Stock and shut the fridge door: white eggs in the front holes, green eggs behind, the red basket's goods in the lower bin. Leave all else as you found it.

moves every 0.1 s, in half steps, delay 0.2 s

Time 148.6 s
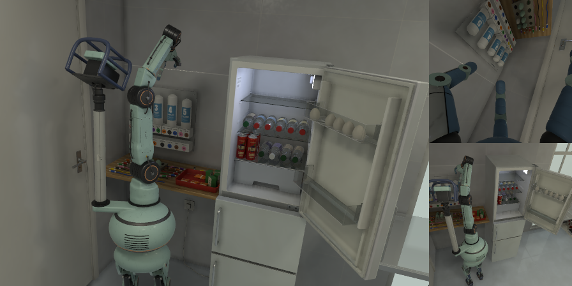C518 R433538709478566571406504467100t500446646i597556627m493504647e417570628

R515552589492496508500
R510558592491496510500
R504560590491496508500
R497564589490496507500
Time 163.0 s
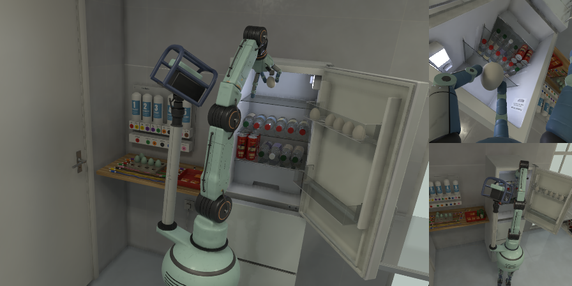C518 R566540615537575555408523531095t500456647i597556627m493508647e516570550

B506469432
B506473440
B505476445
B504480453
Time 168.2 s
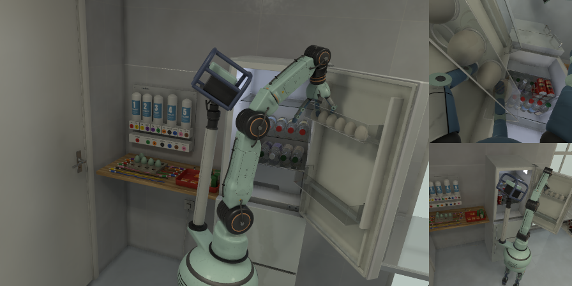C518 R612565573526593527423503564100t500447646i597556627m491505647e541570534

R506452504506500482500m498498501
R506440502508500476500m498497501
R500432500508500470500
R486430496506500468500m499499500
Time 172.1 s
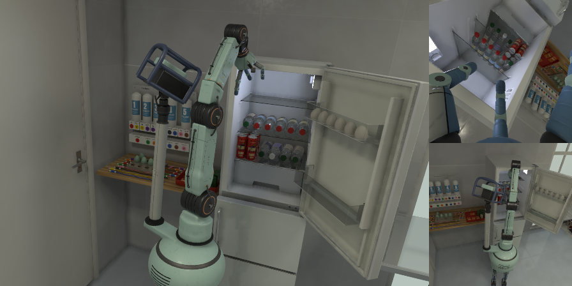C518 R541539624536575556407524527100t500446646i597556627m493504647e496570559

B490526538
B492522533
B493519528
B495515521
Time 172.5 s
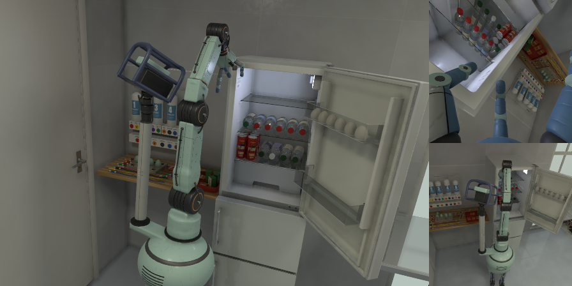C518 R519539634528575560404524515100t500446646i597556627m493504647e482570563

B497510514
B498505508
B500503504
B502504505
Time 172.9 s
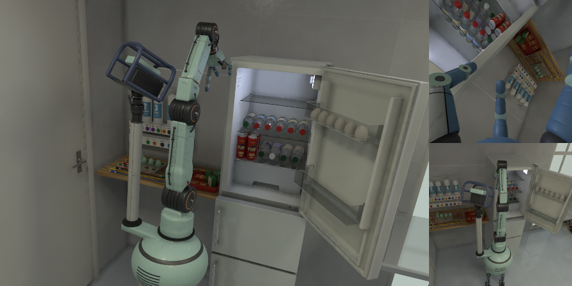C518 R506539638524575562403524509100t500446646i597556627m493504647e475570564

B505509511
B507515518
B510521523
B512526528
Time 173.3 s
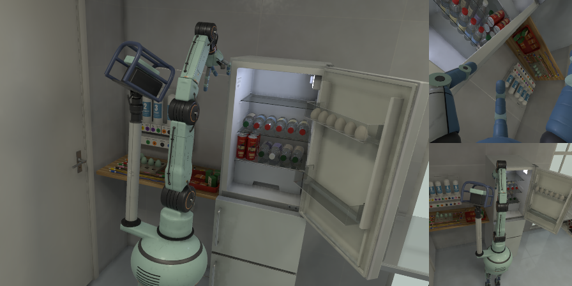C518 R504539639523575563403524507100t500446646i597556627m493504647e474570566

B514529534
B515532538
B516534540
B517537542
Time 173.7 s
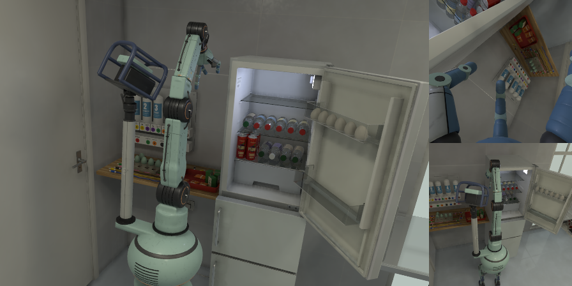C518 R490539651517575564403524498100t500446646i597556627m493504647e466570575

B517537543
B517538543
B517536542
B516535540
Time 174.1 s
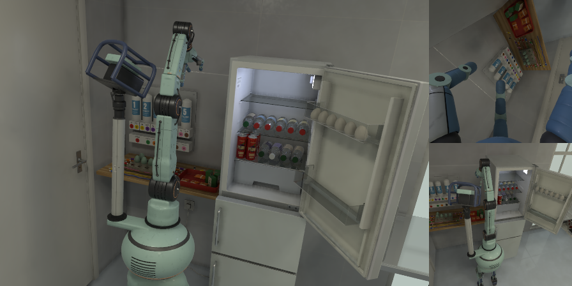C518 R468539666509575566404524486100t500446646i597556627m493504647e454570587

B515532538
B514529534
B512525529
B510521524
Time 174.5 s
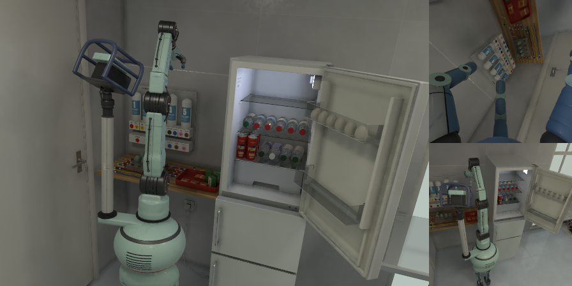C518 R442539678500575566407524473100t500446646i597556627m493504647e438570599

B507516519
B505511512
B502505506
hold
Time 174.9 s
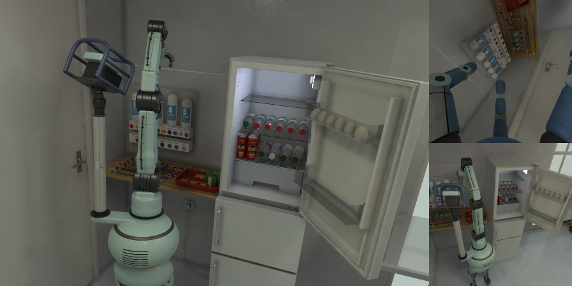C518 R429539683496575566409524468100t500446646i597556627m493504647e431570602

hold
hold
hold
R495524516497500499500
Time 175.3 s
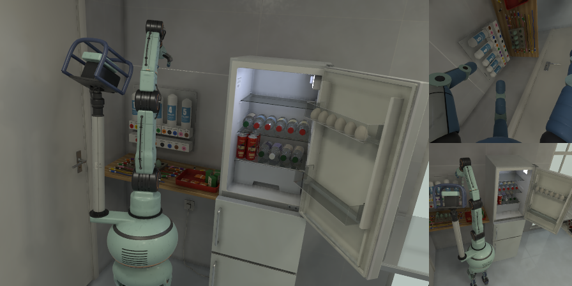C518 R428539683495575566409524467100t500446646i597556627m493504647e430570603

R494552532
R493572544496498497500
R491582549494498496500
R489590557
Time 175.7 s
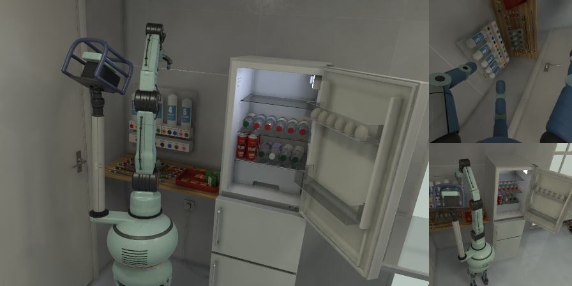C518 R427544686496576565409524466100t500446646i597556627m493504647e430570598

R488592560495500498500
R489592557492498497500
R489592557492498497500
R489590557495498498500
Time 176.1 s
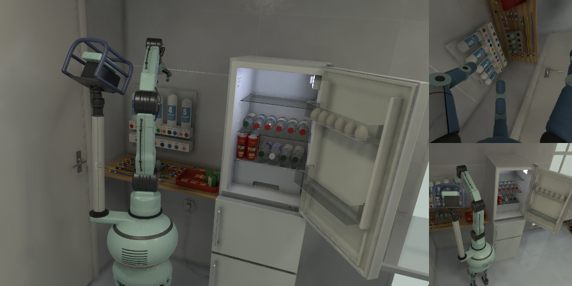C518 R425563698496578562410524465100t500446646i597556627m493504647e431570593

R490590555495498498500
R490590555495500498500
R489590557495500498500
R489590557494498496500
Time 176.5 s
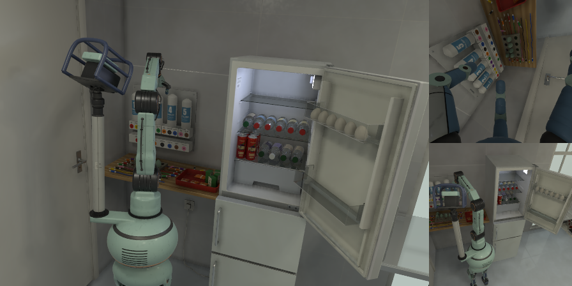C518 R422583710497582558411524462100t500446646i597556627m493504647e431570596

R489592557494498496500
R489592557495498498500
R489592557495498498500
R490590555495500498500
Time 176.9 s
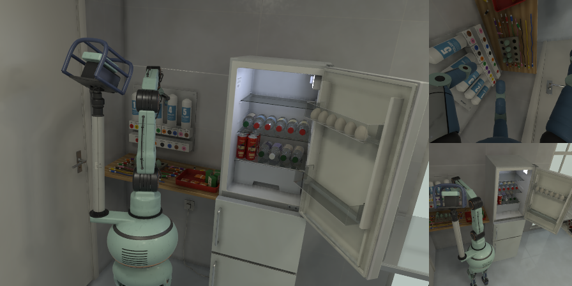C518 R420603722498584554411524460100t500446646i597556627m493504647e430570605

R491590556495500498500
R489590557495498498500
R489592557494498496500
R489592557494500496500
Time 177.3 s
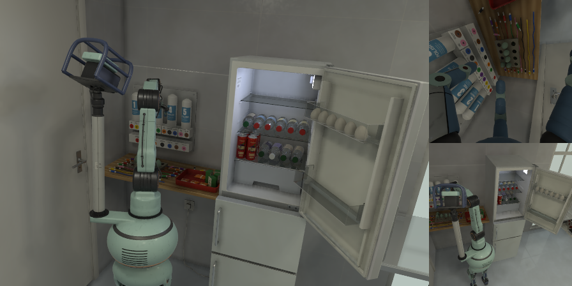C518 R417623734499587550412523459100t500446646i597556627m493504647e429572617

R488590556495500498500
R488592556495498498500
R489592557495498498500
R490592559495498498500
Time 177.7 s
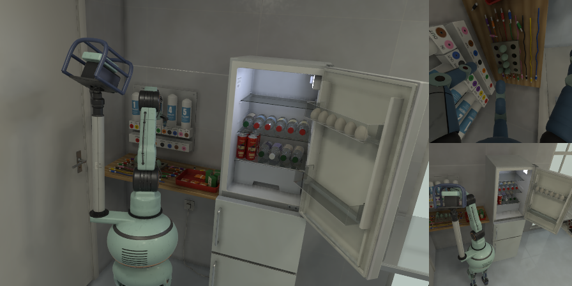C518 R415643747501589545413523457100t500446646i597556627m493504647e427576633

R491590556495498498500
R490592555495500498500
R489592557495500498500
R489592557495498498500
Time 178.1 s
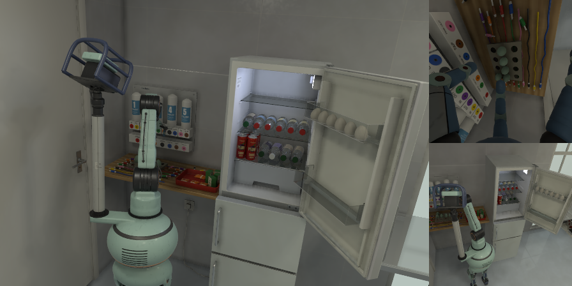C518 R413663759501591541414522454100t500446646i597556627m493504647e424585650

R491590556496498497500
R489588553496500497500
R490582550495500498500
R492568542
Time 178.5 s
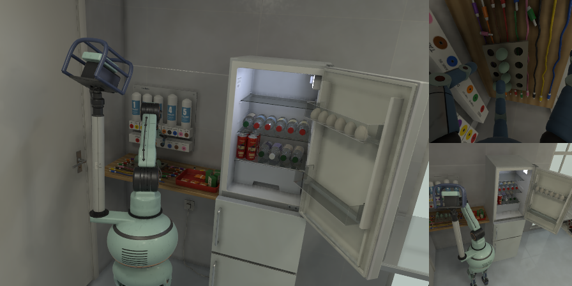C518 R410682771503593536414521453100t500446646i597556627m493504647e421599666

R495548530499498498500
R497524515
R497506504500500500500
R500500500
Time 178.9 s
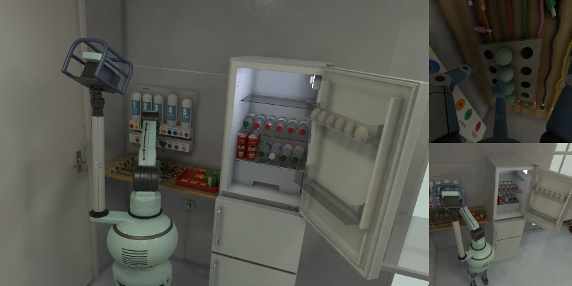C518 R408697780504594533415521452100t500446646i597556627m493504647e419613677

hold
R502506499
R499526494
R497550490
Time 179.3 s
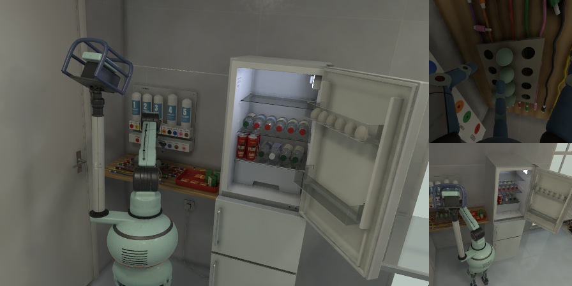C518 R408698781504594533415520452100t500446646i597556627m493504647e419614678

R496560493
R497558495
R499552498
R500546500
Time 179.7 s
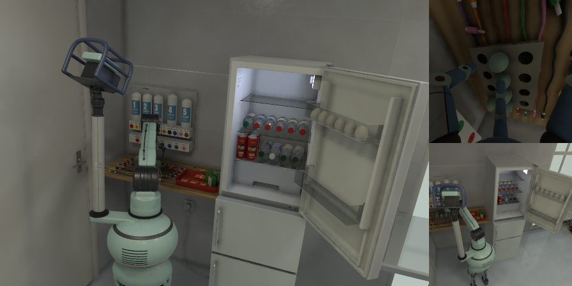C518 R408709779504594533415521452100t500446646i597556627m493504647e419617680

R501532502
R504522503
hold
Rm499499500
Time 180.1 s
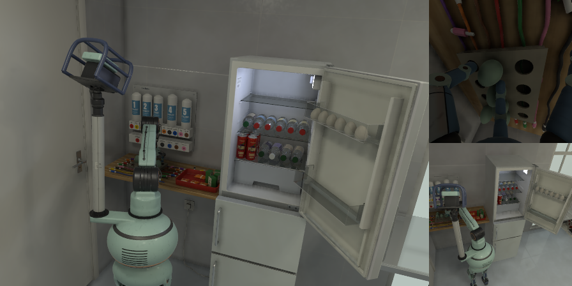C518 R408717779504594533415520452100t500446646i597556627m493504647e418620681

R502500499m499498500
Rm500497499
Rt500508500m499498499
Rm501497499
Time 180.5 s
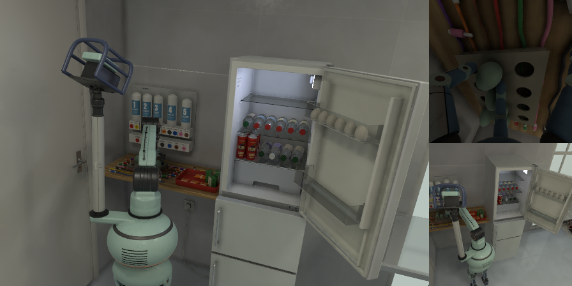C518 R408718779504594533415521452101t500446646i597556627m492505647e419621682

Rt500506500m502497499
Rt500508500m503496499
Rt500512499
Rt500512499m503495499
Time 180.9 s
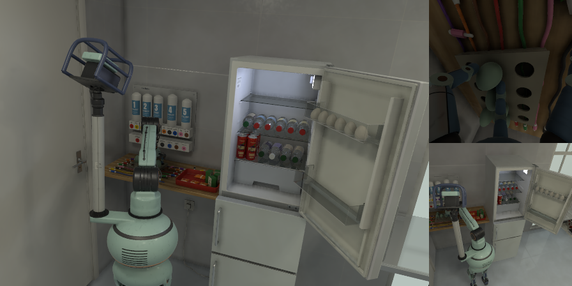C518 R408718779504594533415521452098t500450647i597556627m492505647e419620682

Rt500513498m503493498
Rm503491497
Rm504490496
hold
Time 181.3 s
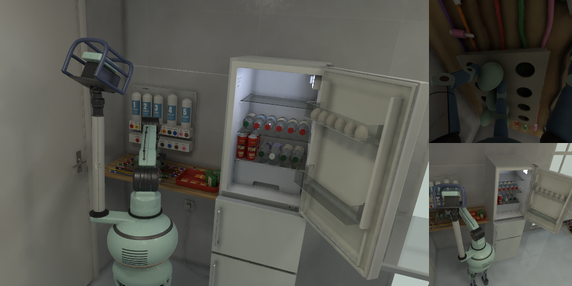C518 R408718780504594534415521452097t500453647i597556627m492506648e419620682

hold
R497490499
R497476499
R500456500
R502440499
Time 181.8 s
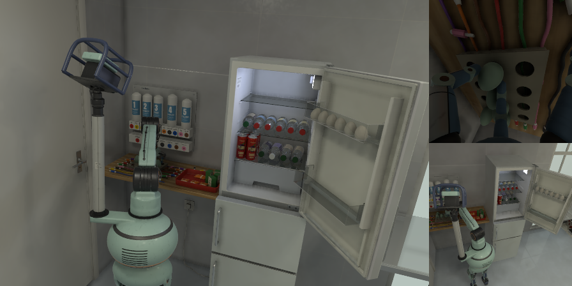C518 R408716779504594533415521452096t500454646i597556627m493507648e419620682

R502422499
R501408497
R504402487503500501500
R510400475
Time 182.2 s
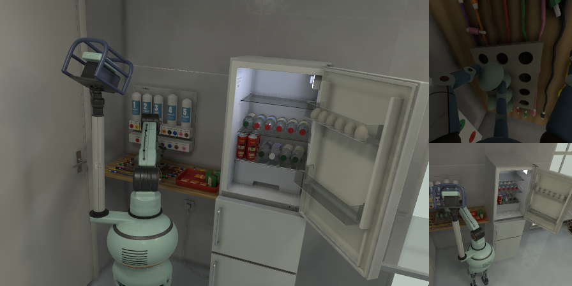C518 R408702779504594533415521452096t500454646i597556627m493507648e419615678

R515404459504502500500
R517408449504502500500
R520410443504502500500
R522412442506502499500
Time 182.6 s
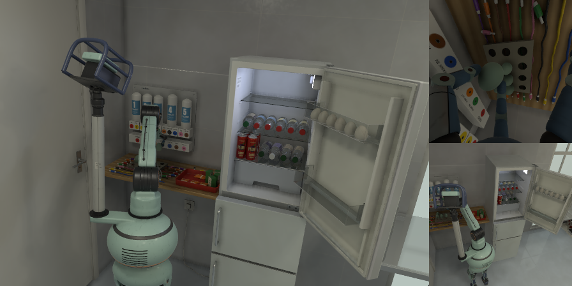C518 R411681773504593536414522453096t500454646i597556627m493507648e421602669

R521412440506502499500
R521412440504502500500
R521414440504502498500
R521412440505502497500
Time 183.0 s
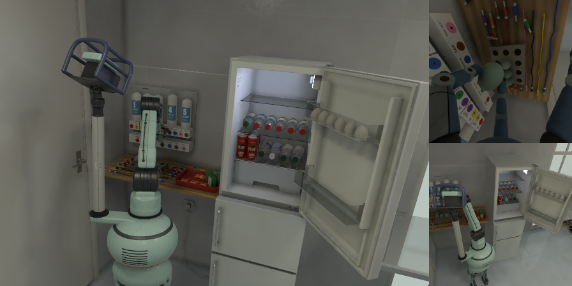C518 R415662760504591541414524455096t500454646i597556627m493507648e424587653

R519414441506502499500
R519414441504502500500
R520412438504502500500
R521412440504502500500
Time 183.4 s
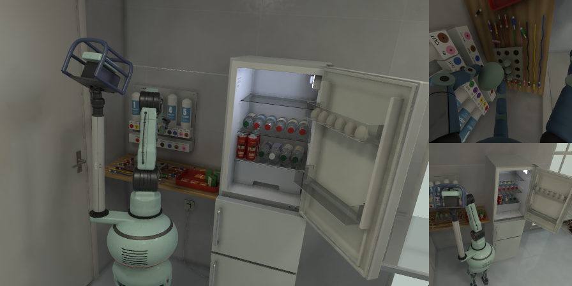C518 R420641745506589545413527458096t500454646i597556627m493507648e427576631

R521414440504502500500
R522414442506502499500
R521414440506502499500
R521412440506502499500
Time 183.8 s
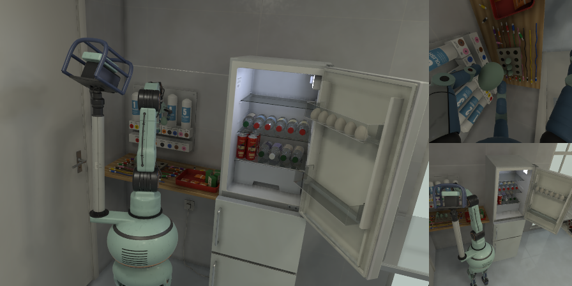C518 R424624734506587549413528460096t500454646i597556627m493507648e429572619

R519412441506502499500
R519414441504502500500
R521414440504502500500
R521412440506502499500
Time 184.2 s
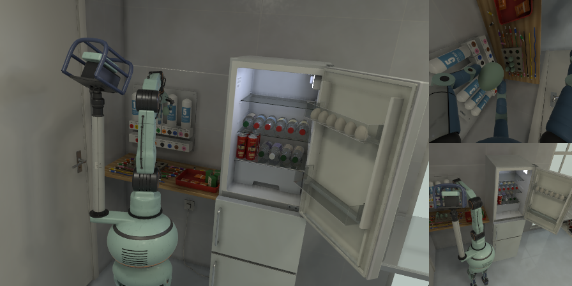C518 R429605721507584553412531463096t500454646i597556627m493507648e430570604

R521412440506502499500
R522414442504502500500
R522414442504502500500
R519414441506504499500
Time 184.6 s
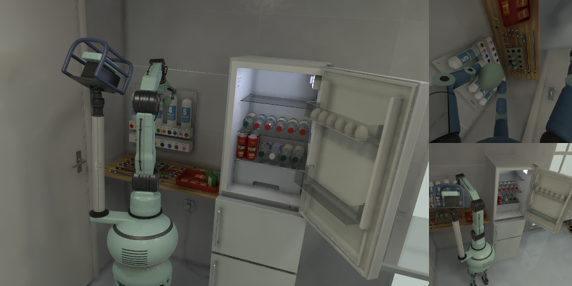C518 R434586708508582557412532465096t500454646i597556627m493507648e430570594

R518414439506504499500
R521414440506502499500
R522414442506502499500
R522414442506502499500
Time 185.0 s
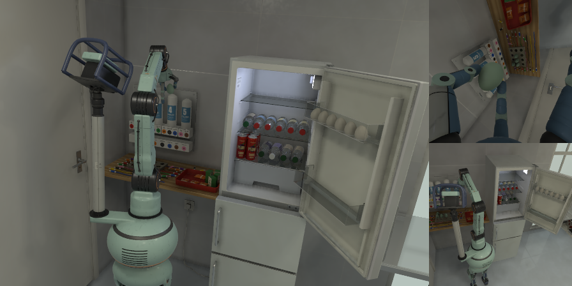C518 R438567695509579560411534469096t500454646i597556627m493507648e430570589

R519418445504502500500
R518424448504502500500
R514438457504502498500
R511454469504502498500
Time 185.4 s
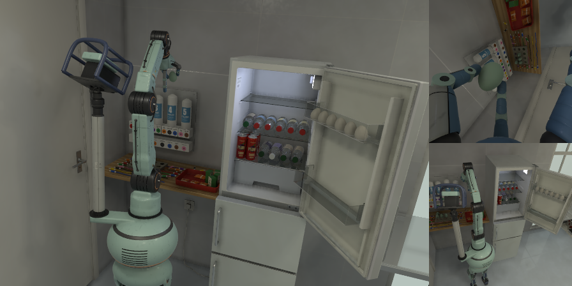C518 R442549683510576564411536471096t500454646i597556627m493507648e427570590

R506476486
hold
hold
hold
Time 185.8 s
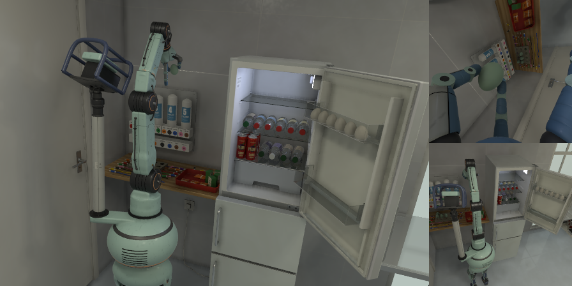C518 R445540677511575565411537473096t500454646i597556627m493507648e427570596

hold
B499498498
B496494494
B494489489
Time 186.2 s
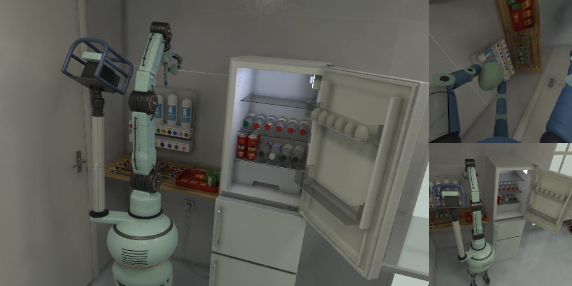C518 R445541677511575565411537473096t500454646i597556627m493507648e427570596

B492485485
B489481481
B487478477
R501500497 B485475473
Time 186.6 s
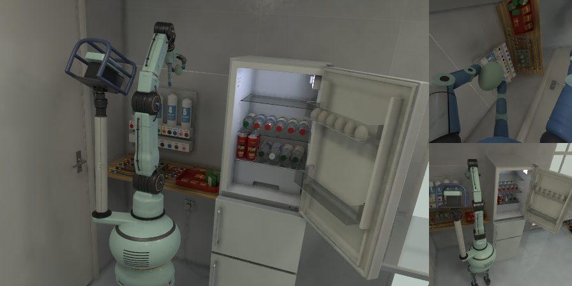C518 R452541674514575565410537476096t500454646i597556627m493507648e431570594

B483472470
B481469467
B480467465
B479465463
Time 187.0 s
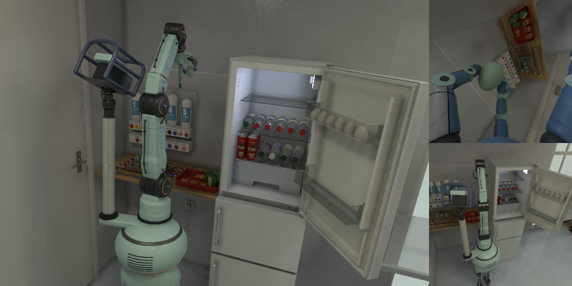C518 R469541664519575563409537484096t500454646i597556627m493507648e441570587

B479464462
B478463461
B477463461
B477462460
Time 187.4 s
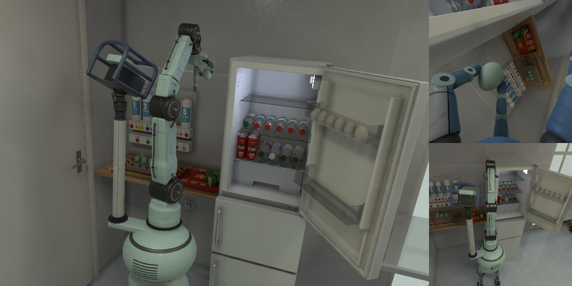C518 R494541647527575561407537495096t500454646i597556627m493507648e456570573

B478463461
B478464462
B479466463
B481468466
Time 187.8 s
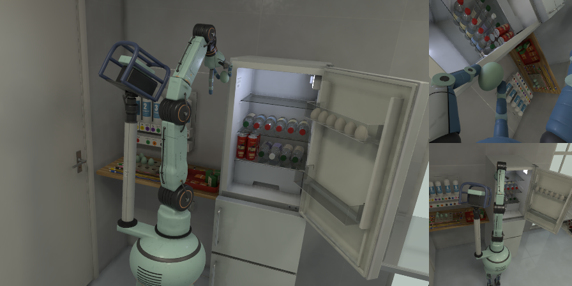C518 R512541631533575558407537505096t500454646i597556627m493507648e466570563

B482470469
B484473471
B486476475
B488479478
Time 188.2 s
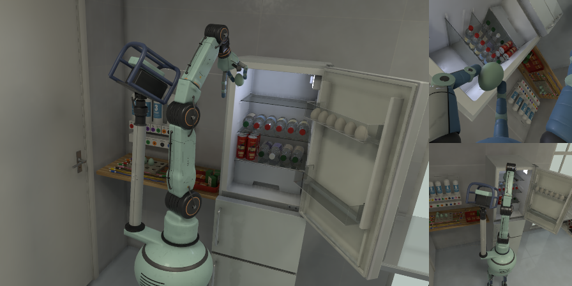C518 R527541614538575554408537514096t500454646i597556627m493507648e475570550

B490483482
B493487487
B495492491
B498496496
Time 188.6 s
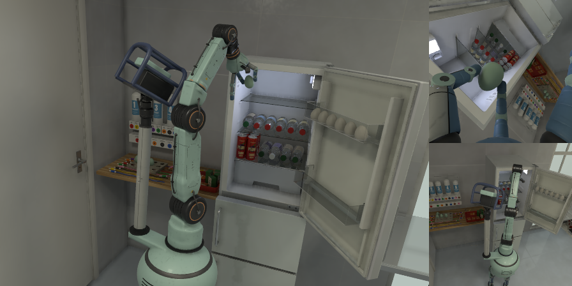C518 R536541602542575552409537520096t500454646i597556627m493507648e480570541

B500498497
B502496494
B504491487
B505486481
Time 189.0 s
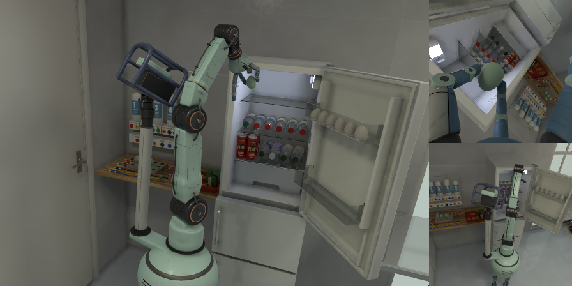C518 R538541600543575551410537521096t500454646i597556627m493507648e482570539

B507481475
B508477469
B510474464
B511471459
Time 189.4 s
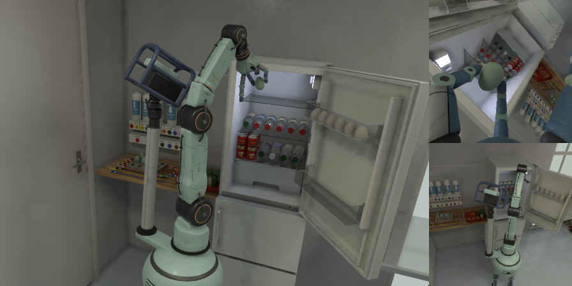C518 R548541595546575548411537527096t500454646i597556627m493507648e487570538

B512468455
B512466452
B513464450
B513462448
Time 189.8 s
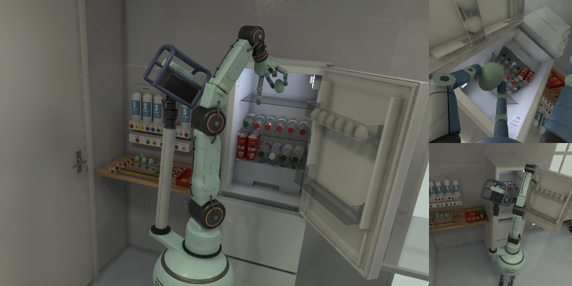C518 R568541584551575542415537538096t500454646i597556627m493507648e500570535

B513461447
B514461446
B514462447
B513463448
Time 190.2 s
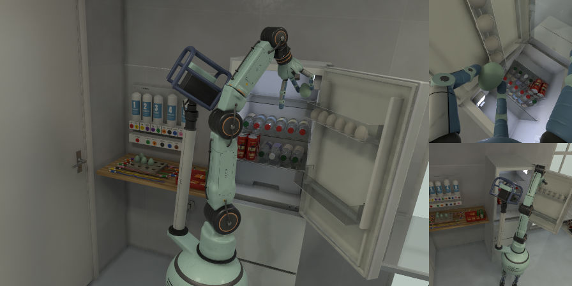C518 R591541566557575533422537551096t500454646i597556627m493507648e515570529

B512464450
B512466453
B512469457
B511472461
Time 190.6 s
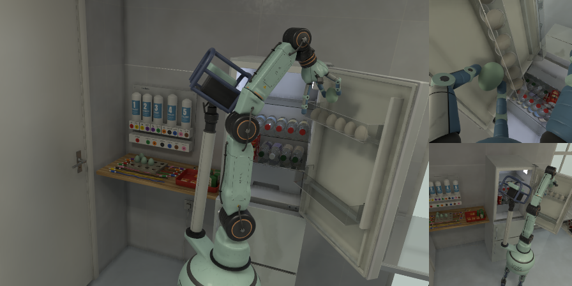C518 R610541546562575524431537562096t500454646i597556627m493507648e529570520

B509476466
B507480471
B506484477
B505488483
